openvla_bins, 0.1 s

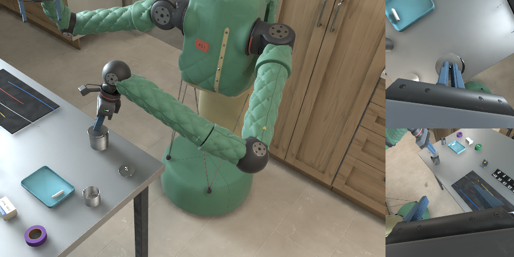R -549 -404 1537, 21 98 -7, -90 17 -41, 110. L -319 -8 1408, -40 76 50, -15 -60 79, 8. Camera 1058, 7 -74 -67

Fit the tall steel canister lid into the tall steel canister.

128 128 128 128 128 128 255 128 129 130 128 128 128 0
